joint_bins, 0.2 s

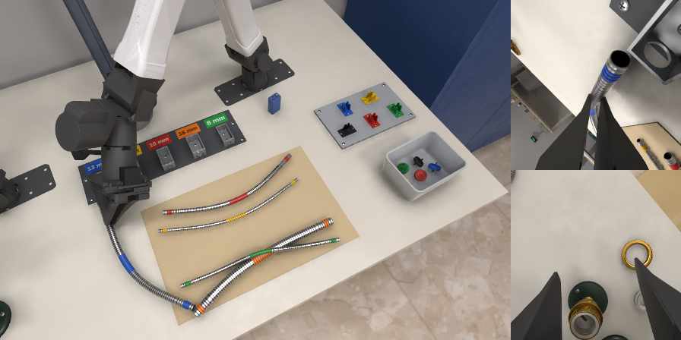R joints -26 -7 117 61 68 101, 356 -332 127, 29 27 -92, 80 -59 8, 75. L joints 72 16 121 0 115 74, 238 -127 31, 60 -45 -66, -1 82 -57, 10. Camera 600 -25 637, -44 26 -86, 53 85 -1

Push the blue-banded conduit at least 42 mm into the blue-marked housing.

128 128 128 128 128 128 255 129 131 131 121 128 128 1
